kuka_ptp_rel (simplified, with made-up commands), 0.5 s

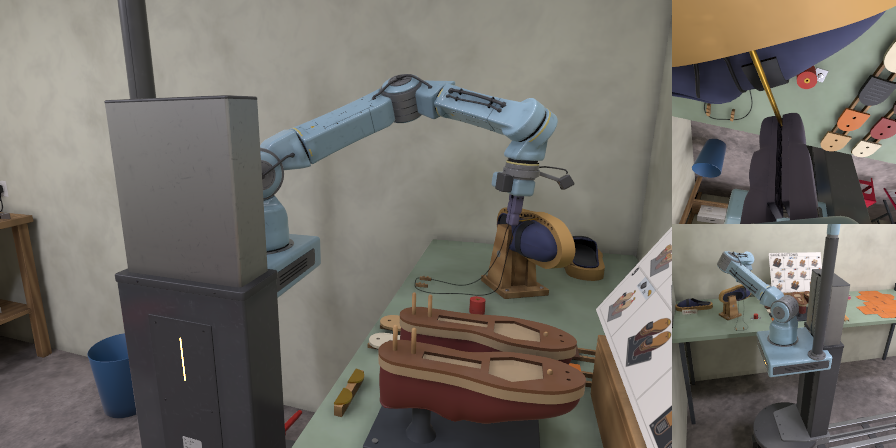R joints 44 65 -72 85 31 96 90, 161 -559 999, 1 9 -100, -87 -49 -5, 1. Torso joints 582. Base. Camera -826 -557 1222, 90 36 -24, 37 -93 -2

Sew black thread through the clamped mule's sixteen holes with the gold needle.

PTP_REL {A1 -0.15, A2 -0.09, A3 -0.03, A4 0.31, A5 0.21, A6 -0.23, A7 -0.11}
GRIP(11.1)
